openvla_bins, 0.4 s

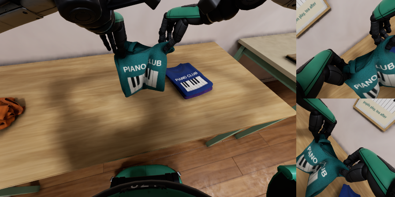R 58 -177 366, -25 46 85, -64 -74 21, 3, tips 22 39 124, 21 60 127, 5 56 124, -13 51 122, -28 52 109. L -79 -155 351, 4 41 91, 10 91 -41, 4, tips 13 -34 125, 22 -52 126, 2 -53 127, -13 -50 123, -28 -49 109. Base. Camera 467, 1 -59 -81

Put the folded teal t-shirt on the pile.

130 127 129 128 125 124 0 128 128 128 128 128 128 128 128 128 128 128 128 128 128 128 130 129 127 129 125 123 0 128 128 128 128 128 128 128 128 128 128 128 128 128 128 128 128 128 128
